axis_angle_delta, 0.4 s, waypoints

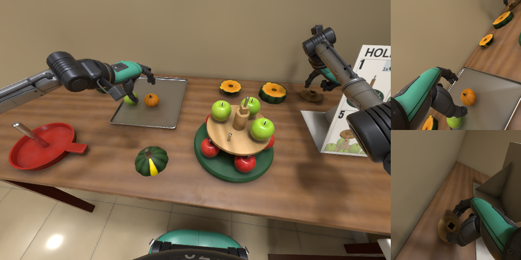R 690 -445 54, 25 -8 -96, -17 -98 4, 50, tips 15 14 125, 23 79 125, 7 79 125, -10 40 66, -21 39 59. L 555 216 109, 35 -4 -93, -81 48 -33, 70, tips 15 -4 125, 24 -89 126, 6 -89 126, -10 -40 66, -22 -39 60. Base. Head 4 44. Camera 134 6 431, 62 5 -78, 7 -100 -1

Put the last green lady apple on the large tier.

right position: 0.0 0.0 0.0; gripper: 5.0; index: 0.0 0.0 0.0; ring: 0.0 0.0 -0.1; little: 0.0 0.0 0.0
left position: 3.5 8.3 -2.6; rotation: 0.76 -0.11 -0.64 10.1; gripper: 7.0; thumb: 0.0 0.0 0.0; index: 0.0 0.0 0.0; middle: 0.0 0.0 0.0; ring: 0.0 0.0 0.0; little: 0.0 0.0 0.0
base: 0.0 0.0 0.0
